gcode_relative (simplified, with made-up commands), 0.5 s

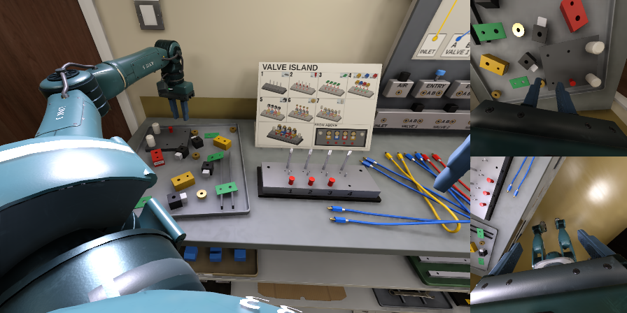R 349 -51 1206, 0 0 -100, 0 -100 0, 110. L 397 657 1011, 0 -1 -100, -43 90 -1, 30. Base. Head 46 40. Camera 89 61 1357, 54 55 -64, 72 -70 0

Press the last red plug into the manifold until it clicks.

T2 G91 G1 X-17.0 Y64.5 Z-24.4 A0.0 B0.0 C20.7 S30.2
